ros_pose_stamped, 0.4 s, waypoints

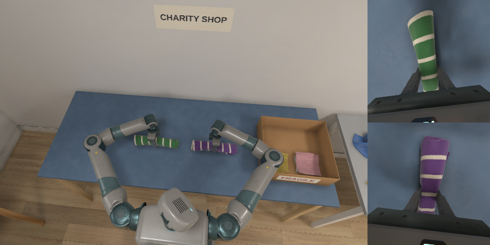R 611 -188 841, 0 0 -100, -100 0 0, 44. L 610 217 841, -1 0 -100, 100 0 -1, 49. Base. Camera -88 -81 2245, 53 7 -85, 11 -99 -2
right_pose: {position: {x: 0.6109, y: -0.1882, z: 0.8414}, orientation: {x: 0.708, y: -0.706, z: 0.001, w: 0.000}}
right_gripper: {position: 0.0445}
left_pose: {position: {x: 0.6103, y: 0.2169, z: 0.8412}, orientation: {x: -0.707, y: -0.707, z: 0.001, w: 0.003}}
left_gripper: {position: 0.0485}
base: {forward: 0.0000, left: 0.0000, turn_left: 0.000}

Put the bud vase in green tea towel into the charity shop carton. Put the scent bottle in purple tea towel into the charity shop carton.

right_pose: {position: {x: 0.6110, y: -0.1883, z: 0.8636}, orientation: {x: 0.708, y: -0.706, z: 0.001, w: 0.001}}
right_gripper: {position: 0.0395}
left_pose: {position: {x: 0.6109, y: 0.2158, z: 0.8645}, orientation: {x: -0.707, y: -0.708, z: 0.000, w: 0.000}}
left_gripper: {position: 0.0436}
base: {forward: 0.0000, left: -0.0001, turn_left: 0.000}
